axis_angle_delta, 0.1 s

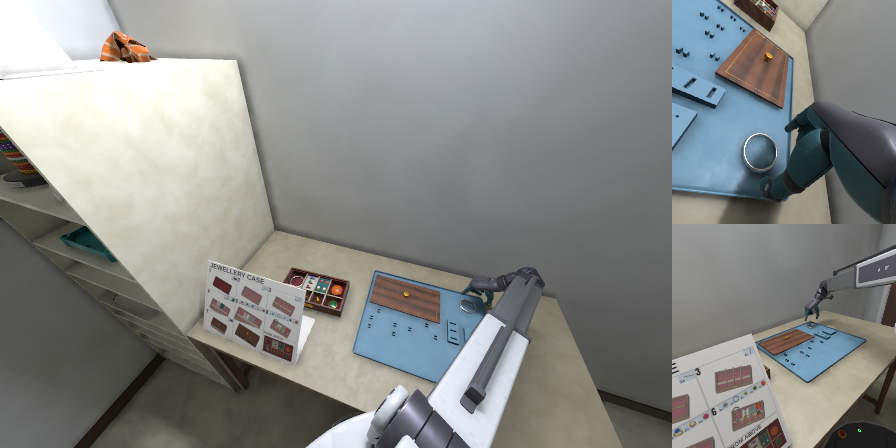R 460 -556 62, 0 -1 -100, 76 65 0, 48, tips 15 1 122, 15 93 122, 6 36 87, -8 31 78, -18 33 71. Base. Camera 37 150 935, 76 -17 -63, -22 -98 0

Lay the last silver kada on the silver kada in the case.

position: -0.3 0.9 -1.2; gripper: 4.8; thumb: 0.0 0.0 0.0; index: 0.0 0.0 0.0; middle: 0.0 0.1 0.0; ring: 0.0 0.0 0.0; little: 0.0 0.0 0.1
base: 0.0 0.0 0.0
